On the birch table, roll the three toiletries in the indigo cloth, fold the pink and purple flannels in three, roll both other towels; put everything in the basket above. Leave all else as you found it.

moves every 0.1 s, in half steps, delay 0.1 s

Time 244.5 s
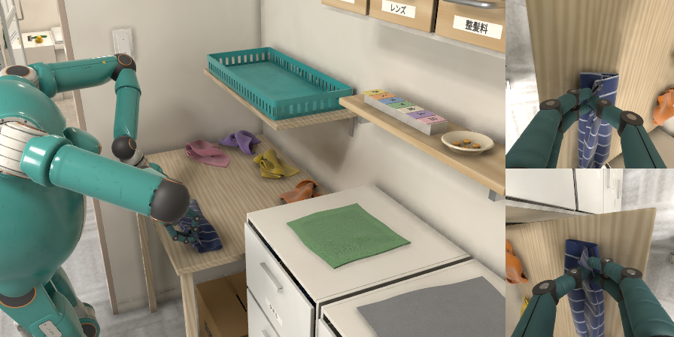C526 R454705569546587519420550467000t500493643i512505645m488504645e454635491 L431705621546587519580450533000t500507646i512495647m488495647e395611670

R493506496499498502500 L492506498499500502500
R486512492500498504500 L484512496498500503500
R482516492500500504500 L481514494498500503500
R482516492498500503500 L482514492499500506500m500514493
R485512494496500507500t500507497i500494498m500495498 L485512494498500508500t500487493i500510495m500510495
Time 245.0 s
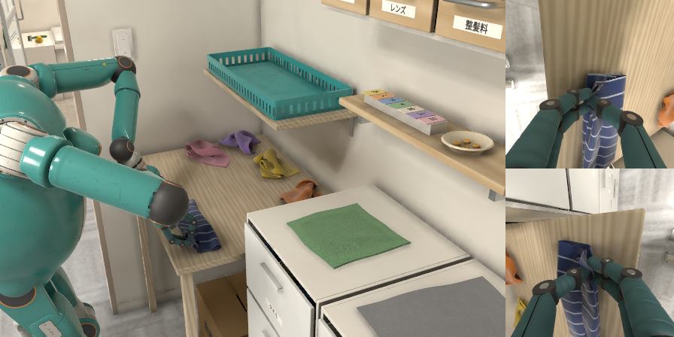C526 R450708568544588519419548466000t500493643i512505645m488504645e454637490 L427708620543588518582453533000t500507646i512495647m488495647e395614670

R490506497497500510500t500499500i500502500m500503500 L491506495495500509500t500496497i500503498m500502498
R494502499497500510500t500494502i500507501m500508501 L495502497495500509500t500506499i500493499m500493499
R497502498494500510500t500492502i500509501m500509501 L497502498497500510500t500503500i500496500m500496500
R498502499494500510500t500491502i500509501m500509501 L497502501496500511500t500510500i500489500m500489500e504484497
R498502499497500510500m500506501 L498502499496500511500t500505500i500495500m500495500
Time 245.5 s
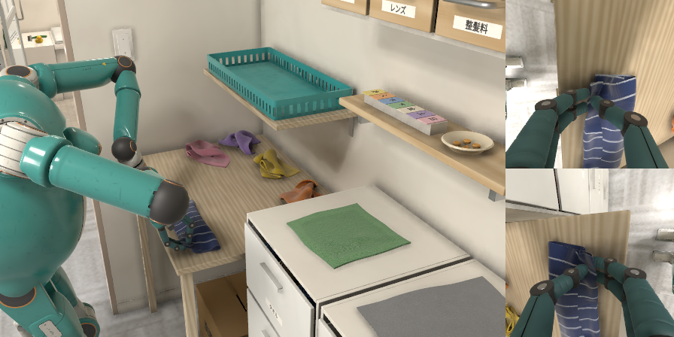C526 R448709567536592515415539465006t500488645i512511646m488511646e454636491 L425710619536592515585461535002t500510645i512491646m488491646e394613670

R497502498497500510500t500496500i500505500m500505500 L498502499497500510500t500507500i500493500m500493500
R497500498496500511500t500496500i500504500m500504500 L497500498495500509500t500503500
R497500498496500511500i500504500m500504500 L497500498494500510500t500505500i500495500m500494500
R495502497495500509500t500496500i500504500m500504500 L495502497494500510500t500504500i500496500
R491504495495500509500 L491504495496500511500t500504500i500496500m500496500
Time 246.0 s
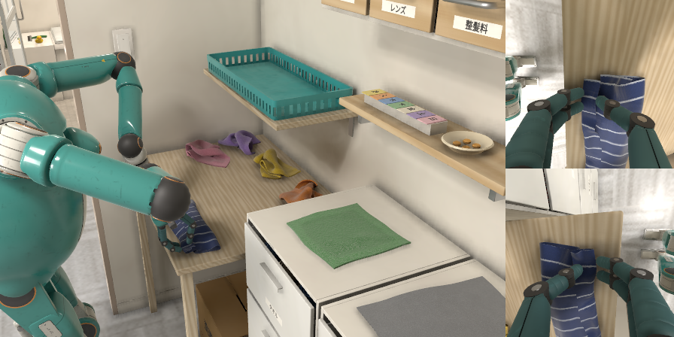C526 R447710566526596511412528463021t500480645i512518646m488519646e455634491 L424710618526596510589472536020t500519645i512482646m488482646e394609671

R487504495496500511500t500497500i500503500m500503500 L485504494496500511500t500504500i500496500m500496500
R483504493496500511500 L482504492496500511500
R480506491496500511500t500497500i500503500m500503500 L479504493496500511500t500503500i500497500m500497500
R480506491496500511500 L483504493494500510500
R485502494494500510500t500498500i500502500m500502500 L486502492495500509500t500502500i500498500m500498500e501494498
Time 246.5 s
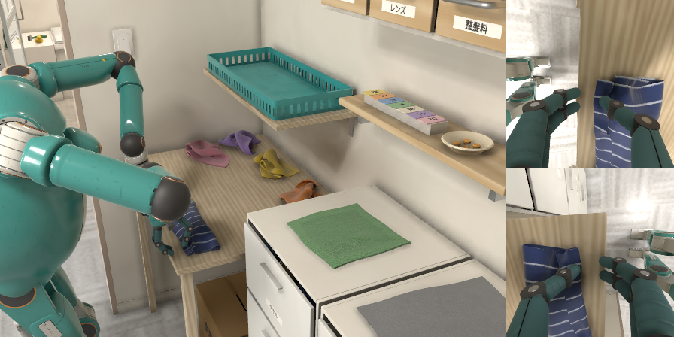C526 R442711564516598507409517462028t500477645i512522646m488522646e455634491 L419711616515599506591483537029t500523645i512478646m488478647e394609671

R490496497496500507500 L489496496498500508500
R492488498497500505500t500499500i500502500m500502500 L492488498t500502500i500498500m500498500
R495482497t500499500 L495482497498500503500t500501500
R497478498499500502500t500498500 L497478498498500503500t500501500i500498500
R497480498500500504500i500501500 L498480499t500501500m500499500
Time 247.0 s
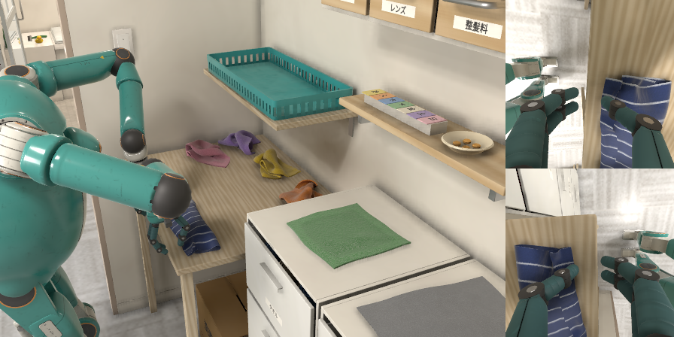C526 R440708563511599505408512462032t500475645i512524647m488524646e455631491 L417708615511599504592488538033t500525645i512476647m488476647e394606671

R500484500 L498484499499500502500
R500492500
hold
hold
R514498503494500510500 L510498508496500511500
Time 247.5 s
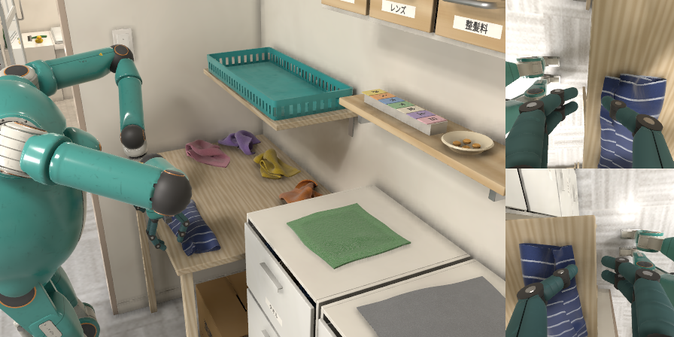C526 R440706563510599505408511462034t500474645i512525647m488525646e456630491 L416706615510599504592489538034t500526645i512475647m488475647e393604671

R527496508489502519500 L519496515493500521500
R542492514490502522500 L530492521490500522500
R550490517492500523500 L533492523490500522500
R545492514492500523500 L530492521490500522500e502500497
R534496510491500520500 L521496516491500520500
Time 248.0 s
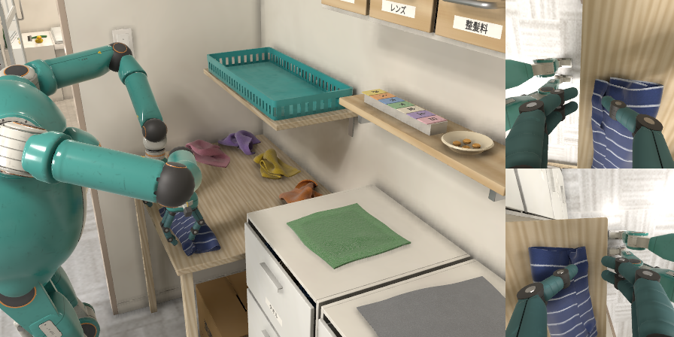C526 R449704566491600496408491462034t500474645i512525647m488525646e457627495 L423704620491600497592509538034t500526645i512475647m488475647e393603672

R518504505493500512500 L511504509495500513500
R504516500 L502516501
R500526500 L498526499
R500530500 L498530499
R501528498 L500528500
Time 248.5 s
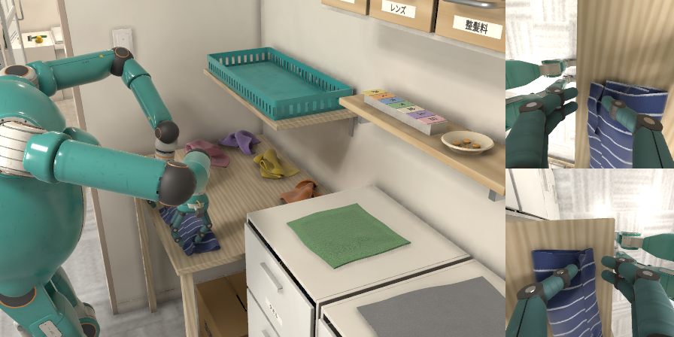C526 R452709567484598492409482463034t500474645i512525647m488525646e457630499 L424709621483598493591518537034t500526645i512475647m488475647e394607671

R500520500t500501500 L500522500m500501500
R496512500t500504499i500497499m500497499 L497512498t500496499i500503499m500503499
R492504498t500502500i500498500m500498500 L492504498t500498500i500502500m500502500
R490500494t500505499i500496500m500497500e501494494 L489500496t500496499i500504499m500504499
R488500493t500501501i500499501m500499501e502494492 L487500495t500499501i500502501m500501501
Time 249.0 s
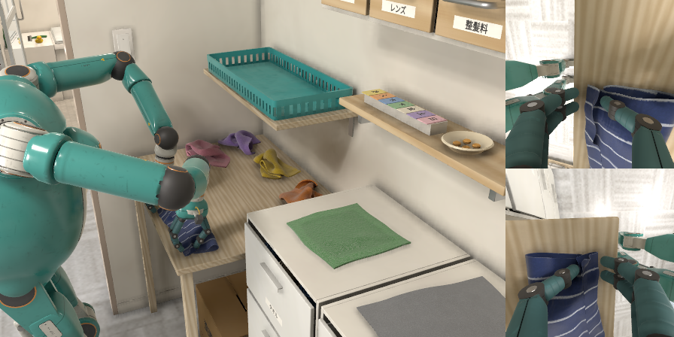C526 R451712566484598493409482463029t500476645i512523646m488523646e456631499 L423712621484598493591518538030t500524645i512477646m488477646e394609670

R489500496t500504499i500497499m500498499e501498494 L489500496t500496499i500503499m500503499
R492500498t500499500i500500501m500500501e500500496 L492500498t500501500i500499500m500499500
R497500498t500499500i500501500e499498497 Lt500501500i500499500m500499500
R498500499i500501501m500501501 Li500499501m500499501
hold
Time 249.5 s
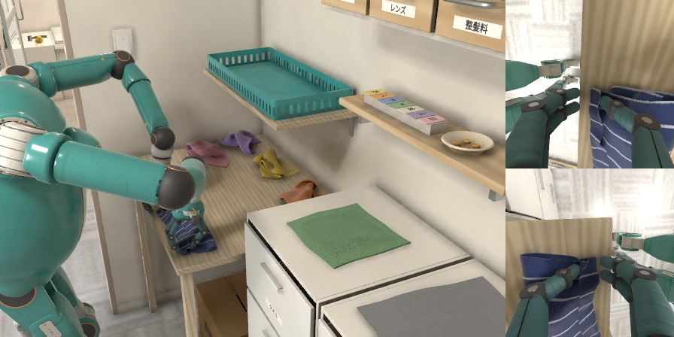C526 R449712565484598492409482463028t500477645i512522647m488522647e456631498 L421712620484598493591518538029t500523645i512478647m488478647e394609671

hold
R498500499 L497500498
R497500498502500501500i500500499 L495500497
R493500496 L493500496
R490502497 L491500495
R490502497 L490500494
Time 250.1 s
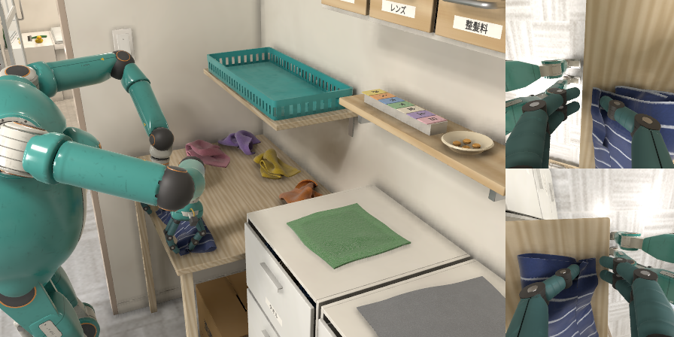C526 R448712565484598493409482463028t500477645i512522646m488522647e456631497 L420712620484598493591518538028t500523645i512478647m488478647e394609671

R490500497 L490500494
R491500495 L490500497
R490500494 L490500497
R489500496 L490500494
R490500497 L491500495
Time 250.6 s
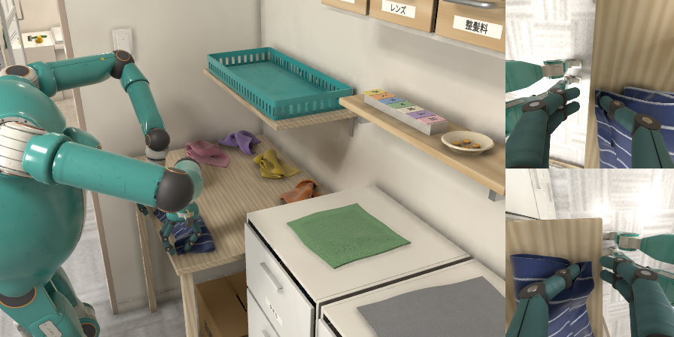C526 R445712564484598493409482463028t500477645i512522646m488522647e456631496 L417712618484598493591518538028t500523645i512478647m488478647e394608671

R492500498 L492500498
L494500499
R498500499
hold
hold
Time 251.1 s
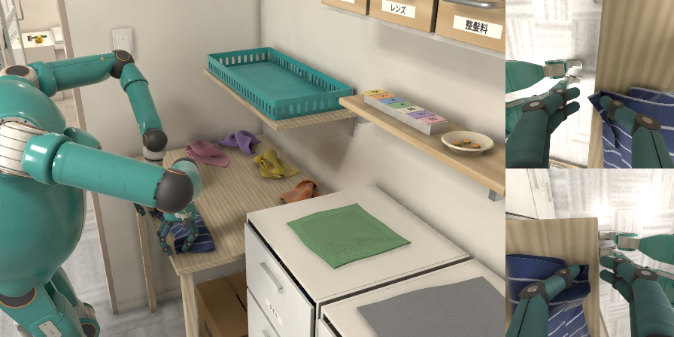C526 R443712563484598493409482463028t500477645i512522646m488522647e456631496 L415712618484598493591518538028t500523645i512478647m488478647e394608671

R499500502502500497500i500501500m500499499 L500500500502500497500i500501500m500501500
R497500505503500495500t500503499i500498500m500496499 L501500498502500492500t500497499i500504499m500504499
R496500507503500495500t500502500m500498500 L504500497503500490500t500498501i500503500m500503500
R497500510503500495500t500504499m500497499 L505502498503500490500t500497499i500503499m500503499
R497502510503500495500t500501500i500498500m500499500 L504502500505500491500t500493498i500506498m500506498
R498502508503500495500t500502500i500498500m500497500 L503502499504500493500t500498500i500501500m500501500
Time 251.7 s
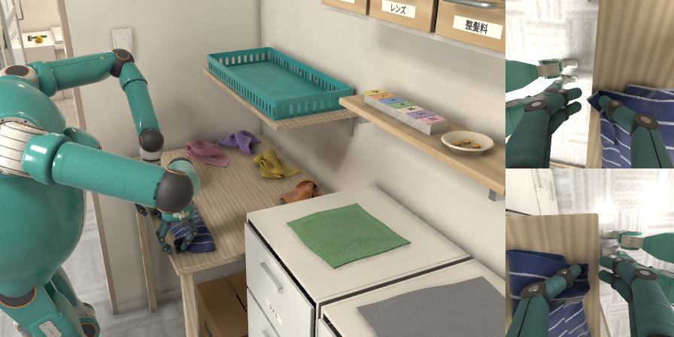C526 R443712565488599496408487462023t500480645i512521646m488519646e456632496 L417712617491600496592510538023t500521645i512481646m488481646e394607671

R498500503502500497500t500507498i500494499m500494499 L503502499501500494500t500497500i500502500m500503500
R502500501t500503501i500496501m500496501 L503502502502500497500t500501502i500500501m500500501
R503500502499500497500t500499500i500500501m500500501 L503500502502500497500t500501501i500499501m500499501
R503500502t500502500i500497500m500497500 L503500502t500497499i500503499m500503499
R502500501501500498500t500499501i500499500m500499500 L503500502501500498500t500497500i500502500m500503500
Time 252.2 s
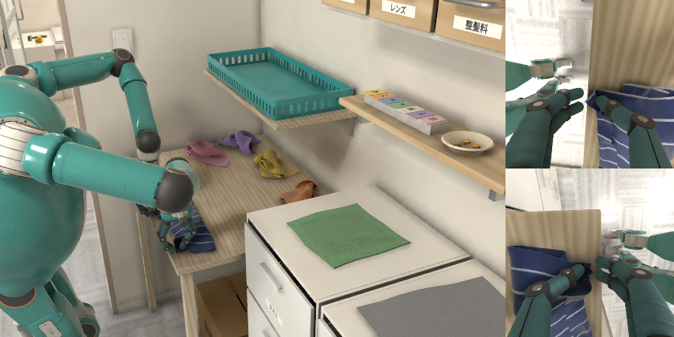C526 R443712566491600497408491462017t500482645i512517647m488516647e456632497 L418712618496600498592505538018t500519645i512483646m488483647e394607671

R504502500t500505499i500495498m500495498 L503502502502500497500t500497499m500502499
R504502500t500501501i500497500m500497500 L504502500t500494498i500504499m500504499
R503500502501500498500t500504500i500496500m500496500 L503500502501500498500t500497501i500504501m500504501
R503500502t500503501i500497501 L503500502502500497500m500503501
R503500502501500498500t500504500i500496500m500496500 Lt500499502i500503501m500503501e504494497
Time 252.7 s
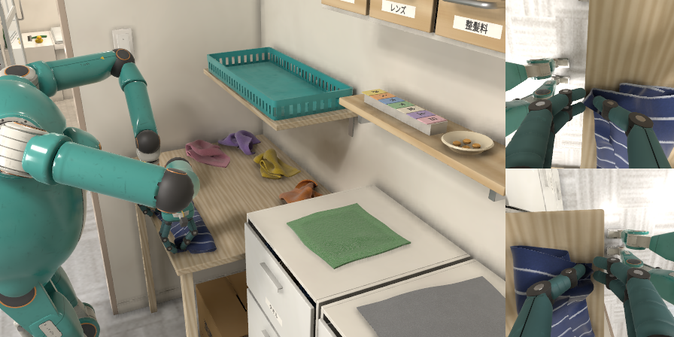C526 R444712566492600497408492462010t500485645i512513646m488512646e456632497 L419713618498600499592503538008t500513644i512487646m488487646e394607671

Rt500504500i500495500m500496500 L500500500501500498500t500496500i500505500m500505500
R502500501501500498500t500505500i500495500m500496500 L502500501501500498500t500495500i500506500m500505500
Ri500495500m500496500 L502500501499500497500t500495500m500505500
Rt500504500i500495500m500495500 Lt500495500i500506500m500505500
Rt500504500i500495500 Lt500495500i500506500m500505500
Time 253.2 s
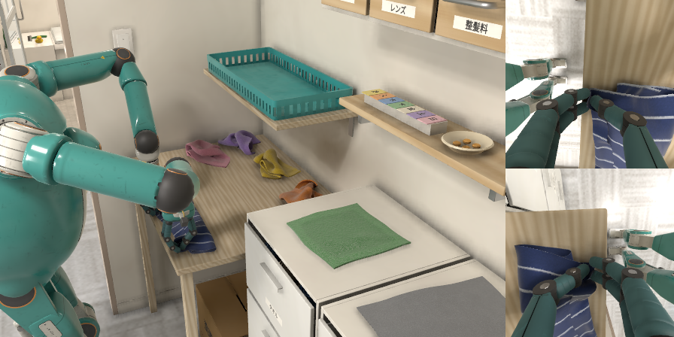C526 R445712567494600498408493462000t500492645i512506647m488506646e456632496 L419713618500600500593500538000t500508646i512493647m488494647e394606671

Rt500505500i500495500m500495500 Lt500495500i500506500m500506500
Rt500505500i500496500m500495500 Li500503499m500503499
Rt500503499i500498499m500497499 Lt500491496i500508497m500508497
Rt500510495i500492496m500491496 Lt500484492i500513494m500513494
Rt500516492i500487494m500486493 Lt500481489i500516492m500516492
Rt500519490i500486493m500484492
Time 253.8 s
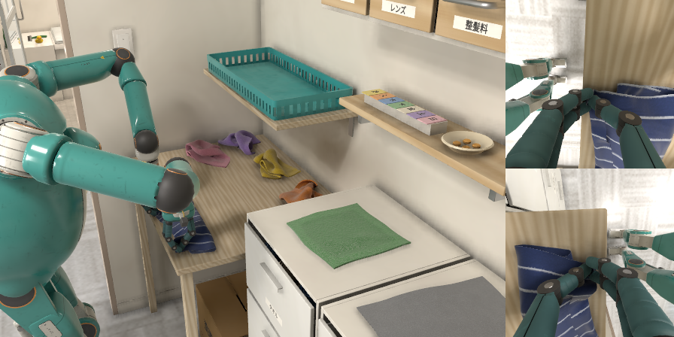C526 R445712567494600498408493462000t500496646i512501646m488504648e456632496 L419713618500600500592500538000t500505646i512498647m488496647e394606671

hold
hold
Rt500516491 Lt500483491
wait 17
R499496497501500494500 L499496502503500495500
R498494495504500489500 L497492501505500491500
R499490493506500485500 L495488504506500490500
R499488490506500485500 L494488506504500489500
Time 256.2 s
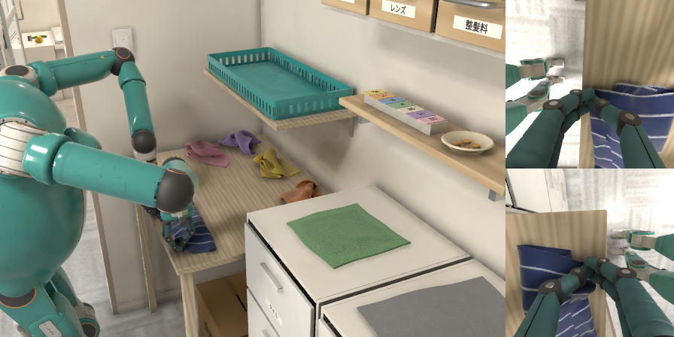C526 R445711566499600500407499462000t500497645i512501646m488504648e456631494 L419711619505600502592495538000t500505646i512499647m488496647e394605671

R499486490505500487500 L494486506504500489500
R497488489505500487500 L493488508506500490500
R494490485507500483500 L489490508507500488500
R490492481508500482500 L485492506506500485500e492498507
R489494483508500482500 L485494506506500485500e494500506
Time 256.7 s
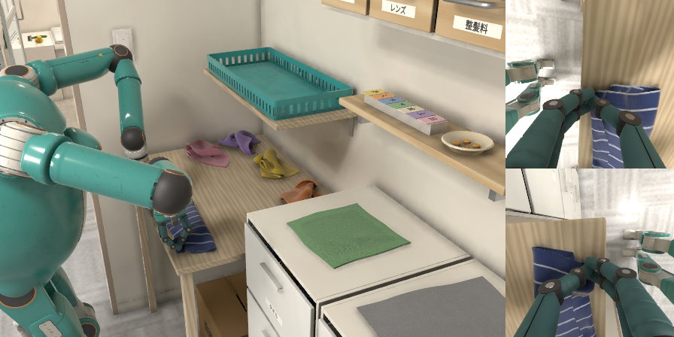C526 R444708563514599506409516463000t500497645i512501646m488504648e455630489 L417708621516598507591482537000t500505646i512499647m488496647e392604673

R492496486507500483500 L488494505505500487500
R493498492503500490500 L492498502502500492500
hold
hold
hold
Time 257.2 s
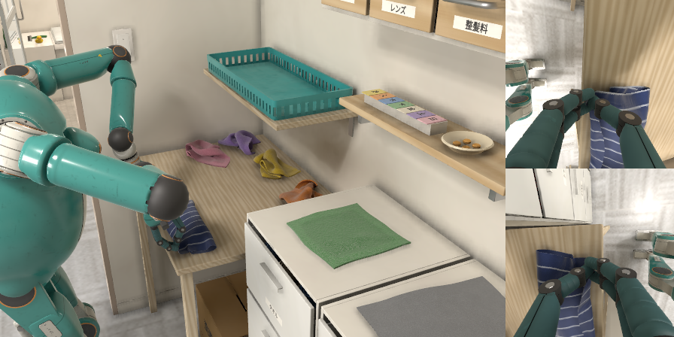C526 R443707560524597510411526464000t500497645i512501646m488504648e455631487 L415707622524597510589474537000t500505646i512499646m488497647e391605674

hold
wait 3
R497504498503500490500 L496504500504500493500
R491506495507500483500 L491506500509500484500
R486508492508500482500 L486508497508500482500
R487510490506500481500 L486508497508500482500
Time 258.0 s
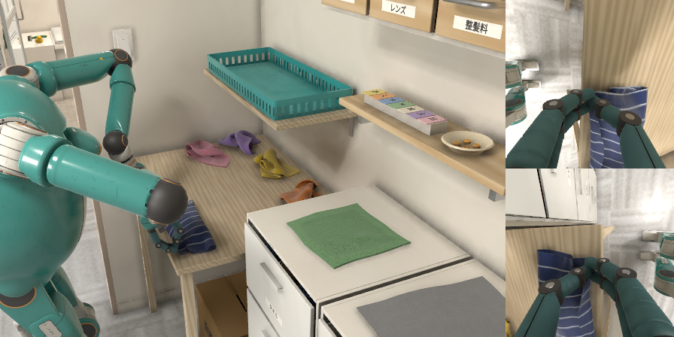C526 R441708559533593514414536465000t500497645i512501646m488504648e453634486 L413708621533593514586464535000t500505646i512499646m488497647e391610674

R486514492505500487500 L488512498507500488500
R490512494504500493500 L492514498504500493500
R492514493501500494500 L494514499501500494500e503518495
R491514495501500494500 L493514501501500494500
R493512496503500495500 L495512502503500495500
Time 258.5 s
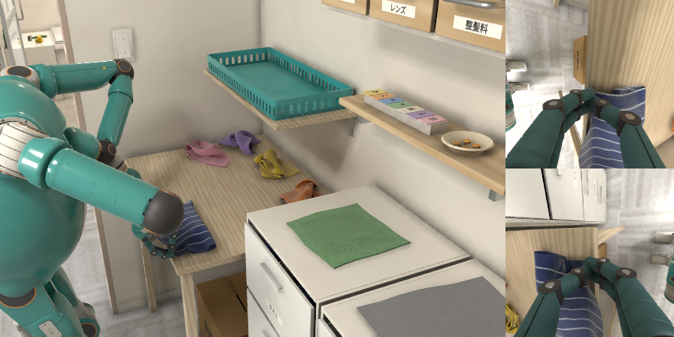C526 R439712558541589517417545466000t500497645i512501646m488504648e451640486 L411711621541590517583456534000t500505646i512499646m488497647e392617673

R497508498503500495500 L497510501503500495500
R498504499
R498502499
hold
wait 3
R500500500499500502500 L498500499
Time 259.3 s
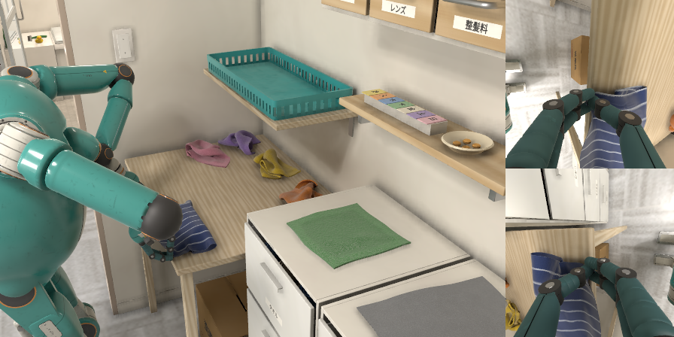C526 R438713557543588518418547467000t500497645i512501646m488504648e451641485 L411713621543588518582453533000t500505646i512499647m488497647e392619672

R500500500498500503500t500513493i500490495m500487494 L498500499499500502500t500486493i500510495m500512494
R498500499498500503500t500501497i500501498m500498497 L497500501498500503500t500497497i500500498m500501497
R498500499498498503500t500497500i500504500m500501499 L497500501499500506500t500501499i500496500m500498499
R498500499498498503500t500487500i500514500m500511499 L497500498499500506500t500512500i500486500m500488499
R498500499497500505500t500493502i500506501m500506500 L497498498498500503500t500506501i500492501m500495500
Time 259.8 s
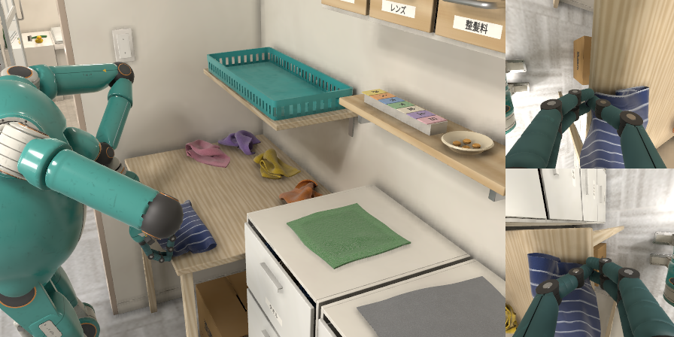C526 R437713557540590517417544465000t500493645i512505646m488506647e451640485 L410713621540590517584457534000t500507645i512495646m488493646e392618673

Rt500486501i500512501m500514500 L497500501498500503500t500514500i500485500m500488500
R500496500500500504500t500496500i500504500m500505500 L499498502498500503500t500504500i500495500m500496500
R503488504498500508500t500491500i500510500m500509500 L502488505498500508500t500508500i500492500m500492500
R507478508494500510500t500498500i500504500m500502500 L502476508496500511500t500503500i500497500m500496500
R509466512493500512500t500493500i500509500m500507500 L505464512493500512500t500505500i500495500m500494500e488442514
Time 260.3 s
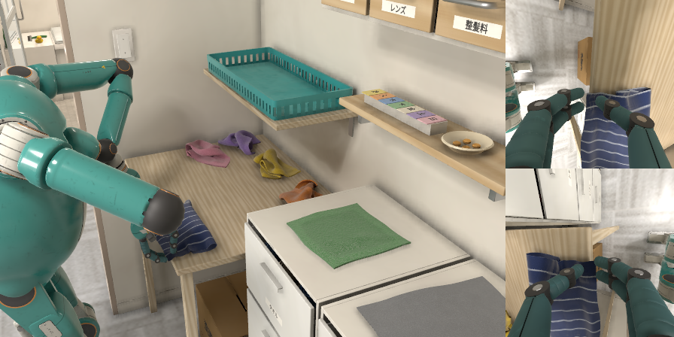C526 R438710558534593514414537464020t500480646i512517647m488518647e453637486 L410710622534593515586463535020t500519645i512482647m488483646e390613675

R513458514495500513500t500497500i500504500m500503500 L506458515495500513500e486434513
R511462513495500513500t500493500i500508500m500507500 L504462514495500513500t500504500i500496500m500496500e485442510
R509472509495500513500i500505500 L504472509495500513500t500503500i500497500m500497500
R504486505 L502486505
L502494501499500502500
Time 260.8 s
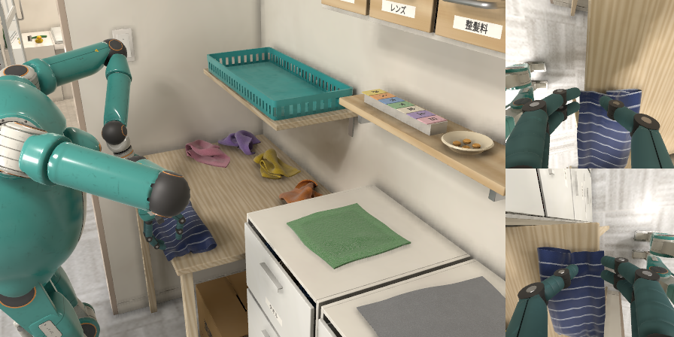C526 R440702560524597510411526463035t500473646i512525647m488525647e455628488 L411702625524596510589474536029t500524645i512478647m488478646e387600677

R500500500
hold
Rt500497500i500503500m500503500 Lt500501500i500499500m500499500
R501500503498500503500 L501500503499504502500
R501498507497502505500t500497500i500504500m500504500 L502498508500508504500t500502500i500498500m500498500
R503498515499502506500t500496500i500504500m500504500 L502494513500510504500t500501500m500499500
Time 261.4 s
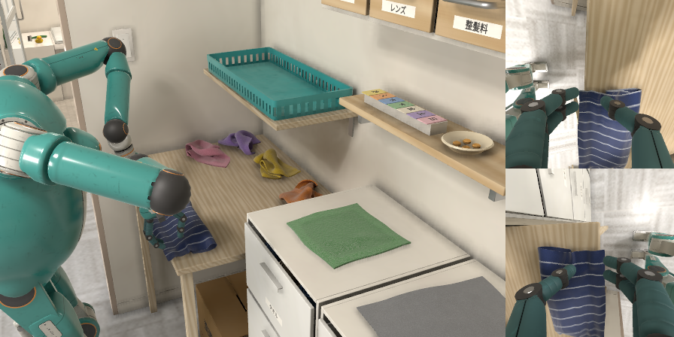C526 R440702561522597509410524463041t500470646i512528647m488528647e456628489 L411701625523597509591475534032t500525645i512476647m488476646e386598678

R504498518499500506500m500504500 L503492515500510504500t500502500i500498500m500498500
R505496524497500505500t500495500i500505500m500505500 L503490520499510506500t500501500m500499500
R504496530497500505500t500497500 L504488525499510506500t500502500m500498500
R507496533497500505500t500495500i500505500m500505500 L505488528500510504500t500501500i500499500m500499500e480470507
R507496536499500506500 L506486531500510504500t500502500i500498500m500498500
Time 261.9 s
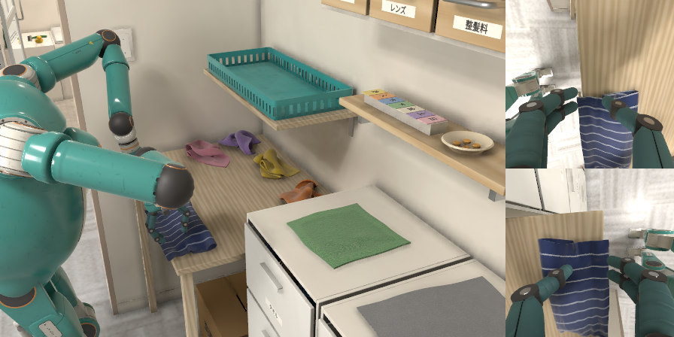C526 R441701567517598507409518463051t500466646i512533647m488533647e457628494 L412699630519598507594480526035t500527646i512475647m488474647e382594680

R506494538499500506500t500494500i500505500m500505500 L506484535499510506500t500501500m500499500
R508496539497500505500t500497500 L505486537499510506500t500502500m500498500
R509496542498500503500t500494500i500506500m500506500 L506484538500510504500t500501500i500499500m500499500
R509496542500500504500t500497500i500504500m500504500 L506484538500508504500t500501500i500499500m500498500
R509496542499500506500t500494500i500506500m500506500 L506484538499508506500t500501500i500499500m500499500e473486512
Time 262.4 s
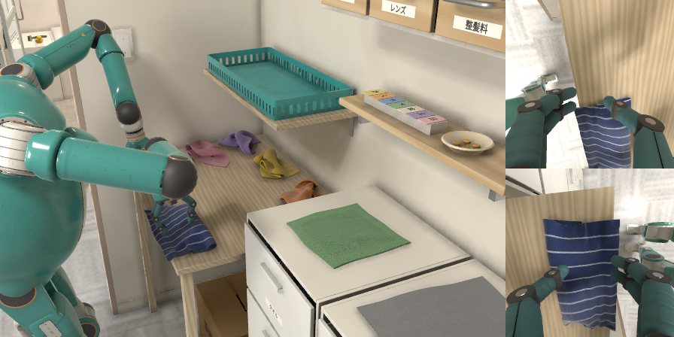C526 R443700579512599505408512462065t500458646i512540647m488540647e458628506 L413694641515599505598485516039t500529646i512473647m488472647e374585683

R509496542497500505500t500497500i500504500m500504500 L506484538501510507500t500502500i500498500m500498500e472494514
R508496539497500505500t500494500i500506500m500506500 L506486538502510505500m500499500e472496514
R509494537500500504500t500496500i500504500m500504500 L507484536500510504500i500498500m500498500e475490509
R509500533499500506500t500494500i500506500m500506500 L505488532499510506500t500501500m500499500
R511500529497500505500i500504500m500504500 L506488531500510504500
